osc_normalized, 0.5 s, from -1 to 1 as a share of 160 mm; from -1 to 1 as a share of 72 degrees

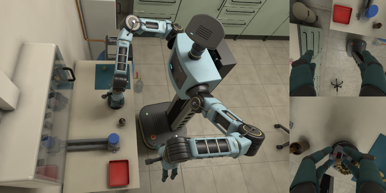R 475 24 78, 15 0 -99, 30 -95 4, 25, tips 19 -21 131, 19 20 131, -19 21 131, -19 -21 131. L 342 456 339, 0 0 -100, 0 -100 0, 112, tips 19 66 131, 19 -66 131, -19 -66 131, -19 66 131. Base. Camera 536 536 1133, -21 -42 -88, -96 24 12

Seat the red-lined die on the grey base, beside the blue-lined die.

[0.011, -0.080, 0.162, 0.001, -0.010, -0.084, 0.56, 0.000, 0.000, 0.000, 0.000, 0.000, 0.000, 0.000, 0.000, 0.000, 0.000, 0.000, 0.000, 0.000, 0.000, 0.000, 0.000, 0.000, 0.000, -1.00, 0.000, 0.000, 0.000, 0.000, 0.000, 0.000, 0.000, 0.000, 0.000, 0.000, 0.000, 0.000, 0.000, 0.000, 0.000]
